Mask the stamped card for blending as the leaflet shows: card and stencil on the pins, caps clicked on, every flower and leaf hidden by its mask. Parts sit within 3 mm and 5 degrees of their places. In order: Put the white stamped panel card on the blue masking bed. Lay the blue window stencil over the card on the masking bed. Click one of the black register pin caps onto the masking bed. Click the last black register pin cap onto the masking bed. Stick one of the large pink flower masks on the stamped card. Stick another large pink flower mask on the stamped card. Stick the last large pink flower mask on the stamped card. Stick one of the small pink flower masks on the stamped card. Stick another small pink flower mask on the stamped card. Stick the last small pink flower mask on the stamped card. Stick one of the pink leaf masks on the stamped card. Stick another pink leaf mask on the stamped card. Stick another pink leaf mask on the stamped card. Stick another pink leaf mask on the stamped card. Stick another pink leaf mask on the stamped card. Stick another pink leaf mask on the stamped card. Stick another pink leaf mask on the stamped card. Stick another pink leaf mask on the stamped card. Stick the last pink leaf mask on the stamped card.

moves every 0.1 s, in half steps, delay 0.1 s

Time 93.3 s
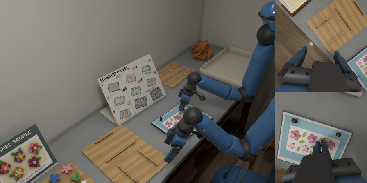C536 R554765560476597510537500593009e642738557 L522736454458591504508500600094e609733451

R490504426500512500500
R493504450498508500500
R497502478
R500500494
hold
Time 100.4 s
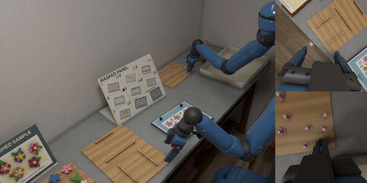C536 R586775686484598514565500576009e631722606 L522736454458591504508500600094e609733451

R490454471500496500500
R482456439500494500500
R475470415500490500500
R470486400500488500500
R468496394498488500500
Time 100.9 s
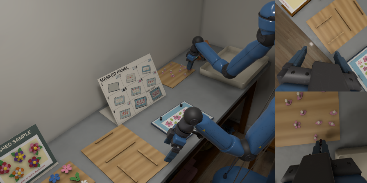C536 R583765674483598514561499580009e631726599 L522736454458591504508500600094e609733451

R468498394498488500500
R468498394498488500500
R468498392498488500500
R468498392500488500500
R468498394500488500500
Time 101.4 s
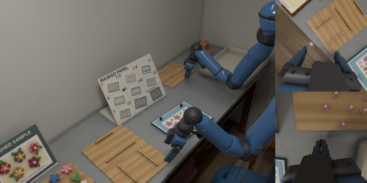C536 R574764645482598511551500586009e634734581 L522736454458591504508500600094e609733451

R468498394498488500500
R468498394498488500500
R468500394498488500500
R468502394498488500500
R468502392498488500500
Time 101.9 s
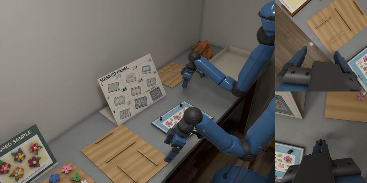C536 R566763615481598510541499591009e638737569 L522736454458591504508500600094e609733451

R468500392500488500500
R468502394500488500500
R466502394498488500500
R468502394498488500500
R468504394498488500500
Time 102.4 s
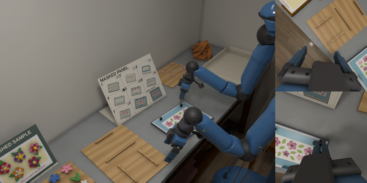C536 R557764586480598508531499595009e640738562 L522736454458591504508500600094e609733451

R466504392498488502500
R466504392498488502500
R468504394498488500500
R468504394498488500500
R468506394498488500500
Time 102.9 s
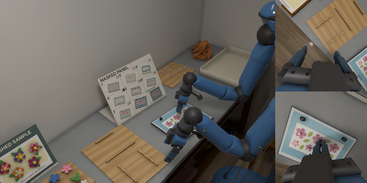C536 R549765556479598505520499598009e635737557 L522736454458591504508500600094e609733451

R468506398498488500500
R475504419500490500500
R483502445500494500500
R490500471
hold
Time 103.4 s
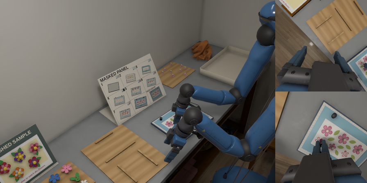C536 R542766533479598504511499599009e627735550 L522736454458591504508500600094e609733451

hold
hold
hold
R500514500500498500500
R500528502
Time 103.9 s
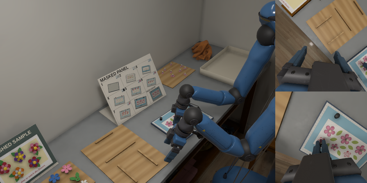C536 R542766531479598503511499599009e627735550 L522736454458591504508500600094e609733451

R502530502498500502500
R502524500
R500516500
R500512500500500500510
R500506500500500500507
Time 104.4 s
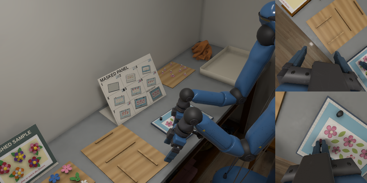C536 R542773532478598502510500599009e629735551 L522736454458591504508500600094e609733451

hold
hold
hold
hold
hold
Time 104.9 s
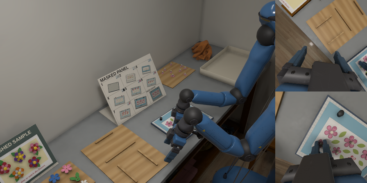C536 R542774532478598502510500599016e629736551 L522736454458591504508500600094e609733451

hold
R500482500
R500462506500500500507
R502454530500496500500
R505456558500494500500
R509472582500492502500
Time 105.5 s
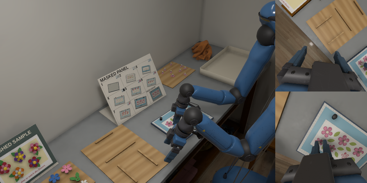C536 R542767534478598502509500600016e628735551 L522736454458591504508500600094e609733451

R510490598500490502500
R510498606500490500500
R510496606502490502500
R510498604502490502500
R510500604500490502500
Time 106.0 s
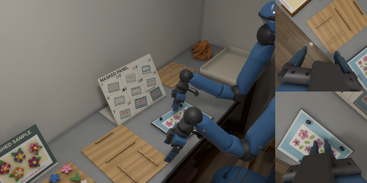C536 R544763564476597499499500600023e632736559 L522736454458591504509500600094e609733451

R510500604500490502500
R510500606502490502500
R510500606502488502500
R508500604500490502500
R508500604500490502500
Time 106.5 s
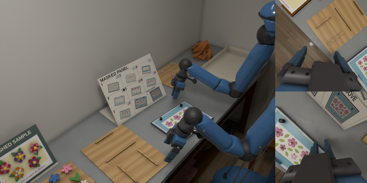C536 R547763593475597496488501599023e631736566 L522736454458591504509500600094e609733451

R510502606502490502500
R510502606502490502500
R510502604500490502500
R510504604500490502500
R510506604500490502500
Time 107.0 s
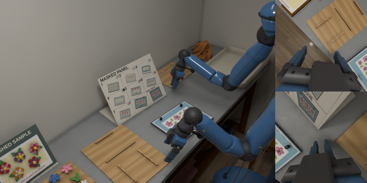C536 R549764619473596494479501598023e626732578 L522736454458591504508500600094e609733451

R510506604500490502500
R510504606502490502500
R512504603502490502500
R512506603502490502500
R510506602500490502500
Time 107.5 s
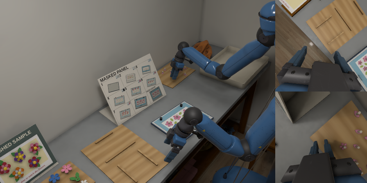C536 R551766648472596490469501595023e620724596 L522736454458591504508500600094e609733451

R508506596500490502500
R506506576502492500500
R505504552502496500500
R503500526
hold
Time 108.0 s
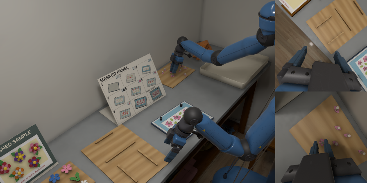C536 R553768671472595488461500592023e616709613 L522736455458591504508500600094e609733451

hold
hold
hold
hold
R500514500500504500500
R498528500500508500500
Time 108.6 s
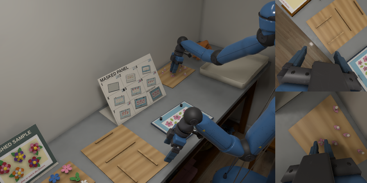C536 R553768672472595488462500592023e615709613 L522736454458591504508500600094e609733451

R500532500
R500528500500502500500
R500516500
R500504500
hold
